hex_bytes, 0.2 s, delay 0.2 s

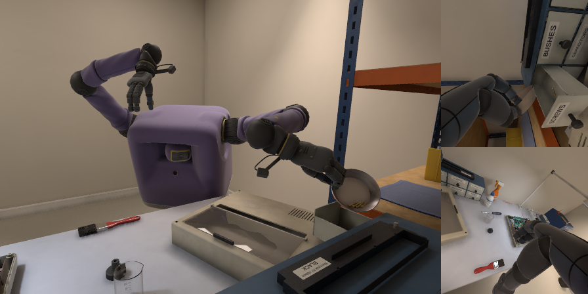R -246 22 781, 0 100 0, -22 0 -98, 83, tips 17 -11 104, 26 92 107, 7 92 107. L 266 179 546, 69 65 31, -57 23 79, 0, tips 17 -35 104, 26 -47 106, 7 -47 106. Camera 390, 0 18 98, 100 -2 0

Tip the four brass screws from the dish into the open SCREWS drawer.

8008008008008008000008008008008008008008008008008017FB805800800800FFF800800800800800800800800800
